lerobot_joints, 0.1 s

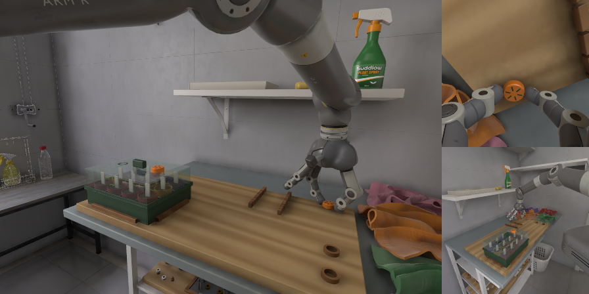R joints 6 71 36 49 -57 71 -95, 832 114 46, 14 4 -99, -14 99 2, 28, tips 0 -29 176, 30 119 162, 0 23 179, -30 125 157. Torso joints 752. Base. Camera 326 -269 294, 42 89 -19, 91 -42 3
{"j1.pos": 6.2, "j2.pos": 70.8, "j3.pos": 35.5, "j4.pos": 49.2, "j5.pos": -56.6, "j6.pos": 71.0, "j7.pos": -94.9, "grip.pos": 19, "thumb_x.pos": 0.0, "thumb_y.pos": -29.1, "thumb_z.pos": 175.8, "index_x.pos": 30.3, "index_y.pos": 118.8, "index_z.pos": 162.1, "middle_x.pos": 0.0, "middle_y.pos": 22.5, "middle_z.pos": 178.7, "ring_x.pos": -30.3, "ring_y.pos": 124.6, "ring_z.pos": 156.9, "t1.pos": 752.0, "forward.pos": 0.0, "left.pos": 0.0, "turn_left.pos": 0.0}

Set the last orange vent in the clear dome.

{"j1.pos": 6.2, "j2.pos": 70.9, "j3.pos": 35.6, "j4.pos": 49.1, "j5.pos": -56.5, "j6.pos": 71.0, "j7.pos": -95.0, "grip.pos": 8, "thumb_x.pos": 0.0, "thumb_y.pos": -23.1, "thumb_z.pos": 173.8, "index_x.pos": 30.3, "index_y.pos": 120.8, "index_z.pos": 160.1, "middle_x.pos": 0.0, "middle_y.pos": 13.6, "middle_z.pos": 174.7, "ring_x.pos": -30.3, "ring_y.pos": 117.6, "ring_z.pos": 162.9, "t1.pos": 752.0, "forward.pos": -0.1, "left.pos": 0.0, "turn_left.pos": 0.0}
